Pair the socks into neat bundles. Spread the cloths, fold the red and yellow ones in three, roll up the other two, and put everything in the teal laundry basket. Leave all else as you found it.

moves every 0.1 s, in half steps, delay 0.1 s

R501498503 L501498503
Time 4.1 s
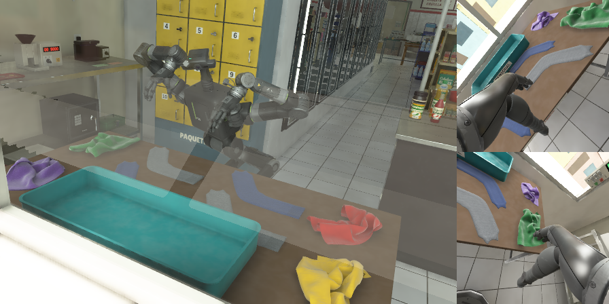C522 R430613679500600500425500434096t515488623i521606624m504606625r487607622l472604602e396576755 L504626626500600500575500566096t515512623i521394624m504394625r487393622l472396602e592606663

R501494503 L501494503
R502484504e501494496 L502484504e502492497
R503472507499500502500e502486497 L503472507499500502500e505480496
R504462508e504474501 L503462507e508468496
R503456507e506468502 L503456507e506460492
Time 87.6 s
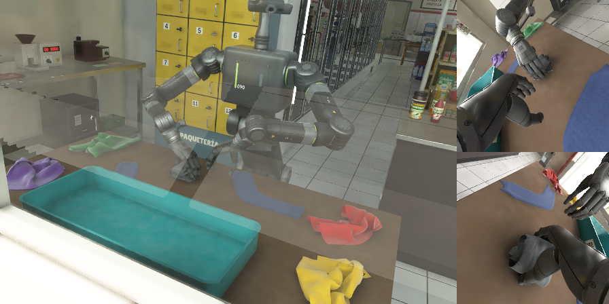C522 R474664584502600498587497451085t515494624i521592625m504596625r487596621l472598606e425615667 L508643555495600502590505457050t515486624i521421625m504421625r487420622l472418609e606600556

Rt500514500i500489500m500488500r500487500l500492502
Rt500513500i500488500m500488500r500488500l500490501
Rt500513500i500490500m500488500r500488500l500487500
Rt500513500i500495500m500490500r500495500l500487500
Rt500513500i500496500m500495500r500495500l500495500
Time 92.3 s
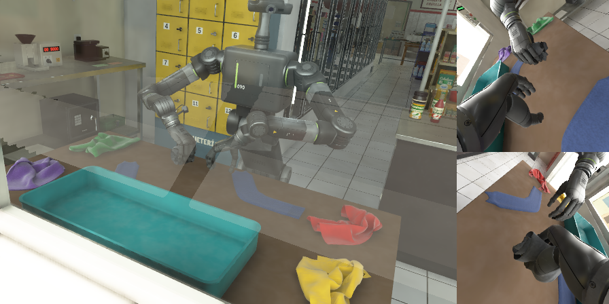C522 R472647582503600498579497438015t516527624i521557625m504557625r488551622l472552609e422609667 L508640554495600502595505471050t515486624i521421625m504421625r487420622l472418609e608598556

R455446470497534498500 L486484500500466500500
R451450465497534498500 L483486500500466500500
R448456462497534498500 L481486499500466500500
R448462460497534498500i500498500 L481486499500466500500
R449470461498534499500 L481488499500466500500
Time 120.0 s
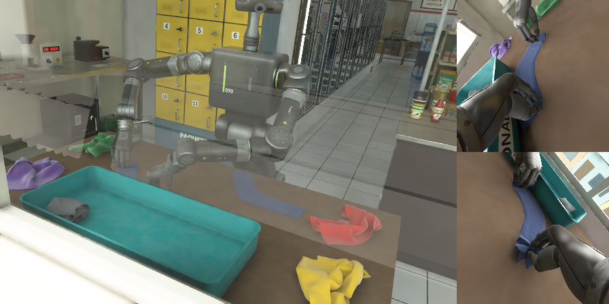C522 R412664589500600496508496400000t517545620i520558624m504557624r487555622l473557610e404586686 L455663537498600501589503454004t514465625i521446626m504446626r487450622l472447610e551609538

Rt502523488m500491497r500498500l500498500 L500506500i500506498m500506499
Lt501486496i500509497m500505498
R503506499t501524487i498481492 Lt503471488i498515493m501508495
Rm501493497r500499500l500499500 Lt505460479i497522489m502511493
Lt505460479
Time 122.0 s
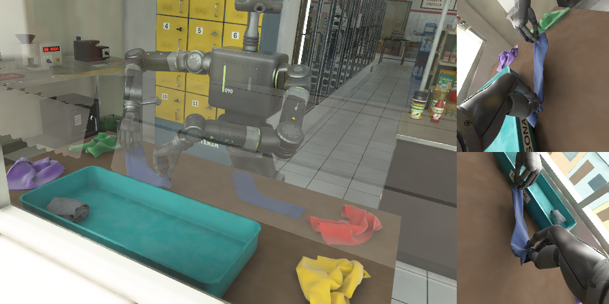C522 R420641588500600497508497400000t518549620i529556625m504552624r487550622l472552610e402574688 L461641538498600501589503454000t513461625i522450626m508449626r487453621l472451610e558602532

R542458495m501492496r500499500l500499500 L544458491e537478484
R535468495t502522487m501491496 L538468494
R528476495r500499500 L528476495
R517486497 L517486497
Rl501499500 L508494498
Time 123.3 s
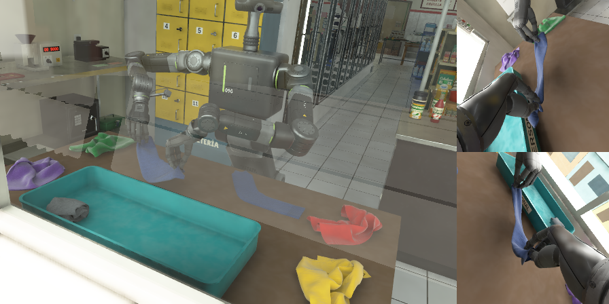C522 R429633587500600497508497400000t518551620i530554625m504553625r487549622l473550610e401577686 L471632536498600502589503454000t513461625i522450626m508449626r487453621l472451610e568597528

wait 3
B499501500
B494508500
R504498501 B486520500
B478532500
B471541500
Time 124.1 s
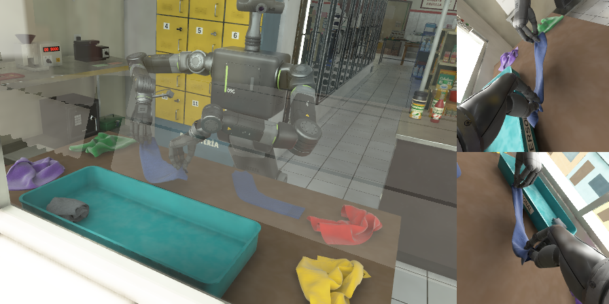C522 R434634588501600497508497400000t518551620i530554625m504553625r487549622l473550610e406577687 L476633537498600502589502454000t513461625i522450626m508449626r487453621l472451610e573597529

B466547500
B465550500
B466548500
B469543500
B474535500
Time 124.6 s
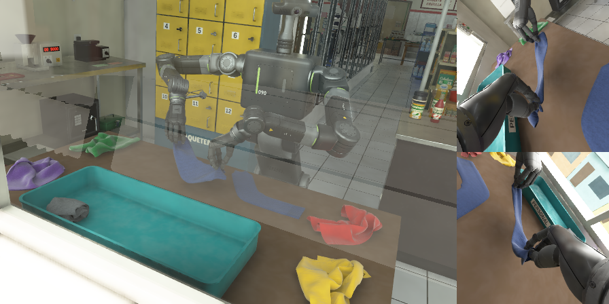C522 R466632592500600497508497400000t518551620i530554625m504553625r487549622l473550610e435577691 L508632541497600502589503454000t513461625i522450626m508449626r487453621l472451610e602597533

B482526500
B491513500
hold
hold
hold
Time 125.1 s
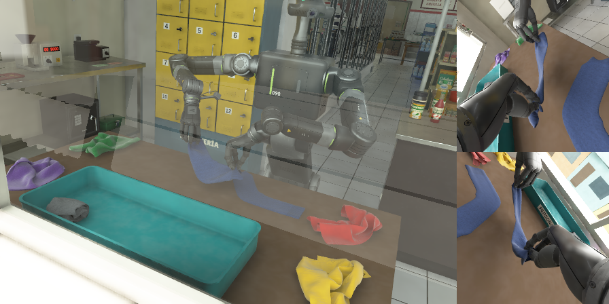C522 R477633593500600497508497400000t518551620i530554625m504553625r487549622l473550610e450577693 L519632543497600502589503454000t513461625i522450626m508449626r487453621l472451610e616597535

hold
hold
hold
hold
hold
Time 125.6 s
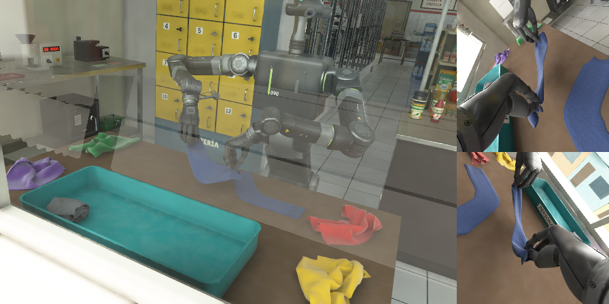C522 R477633593500600497508497400000t518551620i530554625m504553625r487549622l473550610e449577693 L519632543498600502589503454000t513461625i522450626m508449626r487453621l472451610e616597535

R500498500
hold
hold
hold
hold
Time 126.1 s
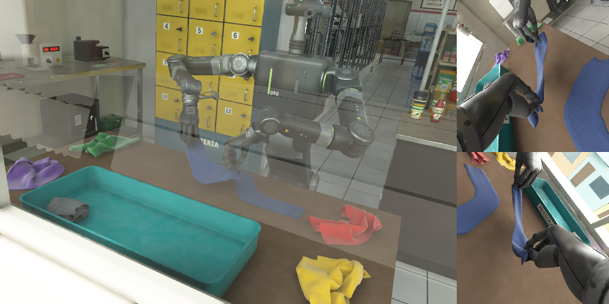C522 R477633593500600497508497400000t518551620i530554625m504553625r487549622l473550610e449577693 L519633543498600502589503454000t513461625i522450626m508449626r487453621l472451610e616597535

L503498499
hold
R512498496 L513498495
R525498488 L527498489
R543496479 L543496479
R557496473 L556496470
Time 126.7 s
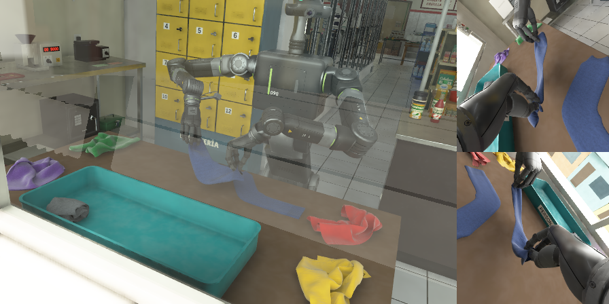C522 R480633592500600497508497400000t518551620i530554625m504553625r487549622l473550610e449581691 L522632541498600502589503454000t513461625i522450626m508449626r487453621l472451610e618597535

R562494469 L563496468
R562496469 L563498470
R558496472 L560496473
R553496475 L554496474
R549496478 L550498476
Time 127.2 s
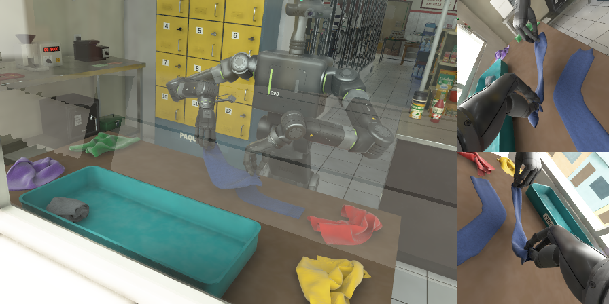C522 R495632584500600497508497400000t518551620i530554625m504553625r487549622l473550610e452601677 L537632533498600502589503454000t513461625i522450626m508449626r487453621l472451610e631597535

R546498478 L547498476
R545498480 L545498480
R541498482 L542498480
R537498484 L537498481
R533498486 L533498484
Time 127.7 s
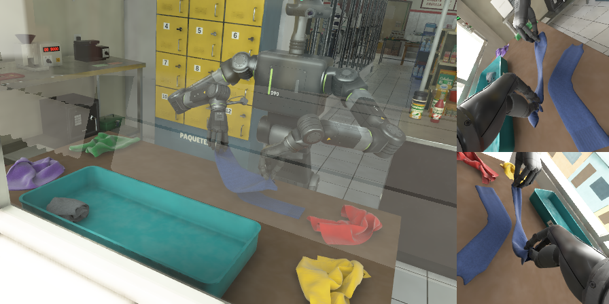C522 R506632578500600497508497400000t518551620i530554625m504553625r487549622l473550610e457611662 L549632527497600502589503454000t513461625i522450626m508449626r487453621l472451610e641596536

R528498487 L528498487e522490503
R524496490 L526498491
R522498493 L522496493
R518498495 L519498493
R514498497 L513498495
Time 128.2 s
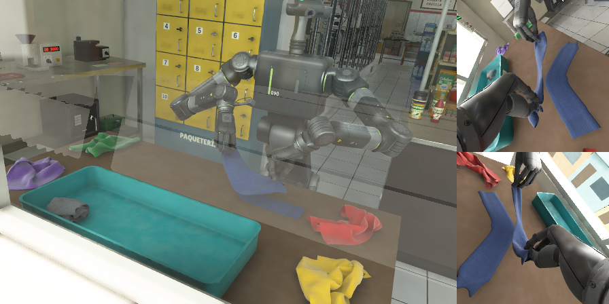C522 R513632575500600497508497400000t518551620i530554625m504553625r487549622l473550610e461616654 L555632524498600502589503454000t513461625i522450626m508449626r487453621l472451610e647594537

R508498498 L508500498
R506510502 L504510501
R502526504 L503524502
R504540505 L505538503
R504546505 L504546505
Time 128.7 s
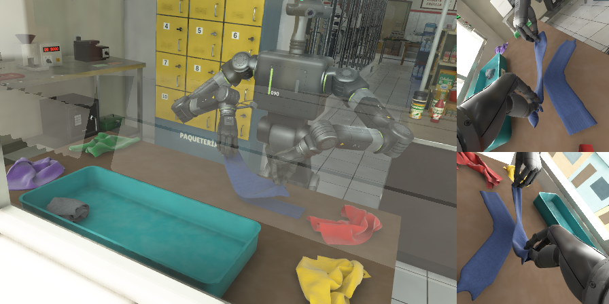C522 R515635575500600497508497400000t518551620i530554625m504553625r487549622l473550610e462618653 L557635523498600502589503454000t513461625i522450626m508449626r487453621l472451610e648595538

R507546507 L507548507
R510540510 L510540510
R514538515 L515536513
R518536517 L519536518
R521534519 L520534521
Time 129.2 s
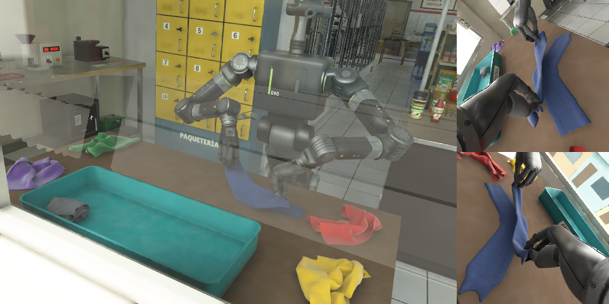C522 R517647577500600497508497400000t518551620i530554625m504553625r487549622l473550610e465622660 L560647525498600502589503454000t513461625i522450626m508449626r487453621l472451610e651599541

R523532520 L521532522
R523530520 L523530520
R523528520 L524528518
R523528520 L523528520
R524528521 L524528521
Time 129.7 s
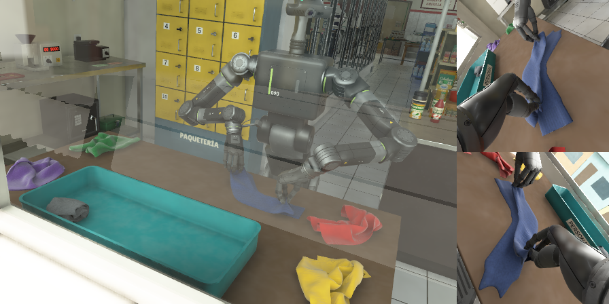C522 R523655582500600497508497400000t518551620i530554625m504553625r487549622l473550610e469625665 L566655530498600502589503454000t513461625i522450626m508449626r487453621l472451610e657602545

R523524520 L523524520e524496511
R523522520 L523520520
R519516515 L517514514
R512510511 L514510512
R506506506 L507506507
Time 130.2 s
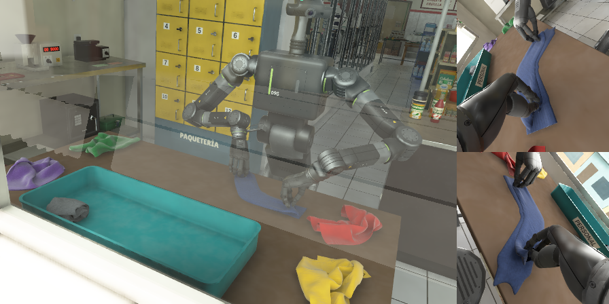C522 R529661587500600497508497400000t518551620i530554625m504553625r487549622l473550610e473629669 L572661535498600502589503454000t513461625i522450626m508449626r487453621l472451610e663601548

hold
hold
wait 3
R497500501
R494500501
hold
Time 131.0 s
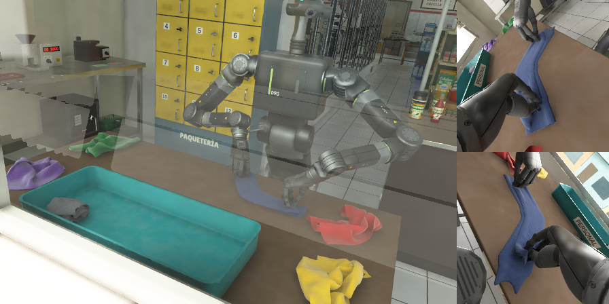C522 R529662587500600497508497400000t518551620i530554625m504553625r487549622l473550610e474629670 L572661536498600502589503454000t513461625i522450626m508449626r487453621l472451610e664601549

hold
hold
R499500502t501515491i491487494m501495497r500503500l499503500 L501500498t506468484i497517492m497509495r500497501l499497500
Rt499494500i492502499m500508500r500511501l498510501 L504500498t503490495i499499499m497497498r500492501l498487501
R498500503t498471505i494517501m500519501r499522501l499526501 L504500498t502513500i500483501m498484500r498476501l499475501
R498500506t498464505i495518500m501524501r500525501 L504498498t502521501i499481500m498481500r499476500l501476499
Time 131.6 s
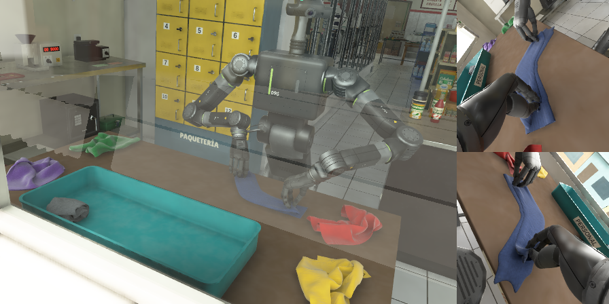C522 R529662588500600497508497400000t517551619i525559626m503557624r487556622l471557610e474629670 L573662535498600502589503454000t513460624i522448626m505446626r487447622l470443610e664601549

R498498506t499465503i497519499m501519500r501515499l501514499 L504498498t502524501i499477499m499484499r501483499
R499498504t499485501i498511500m500509500r501509499l502507498 L504498498t500512500i499487499m499488499r502492499l502493499
R498498503t500496500i499505500m500502500l501506499 L504500498i500494500m500494500
R497498505 L504500498
R498498506i500499500l500502500 L504498498t500499500
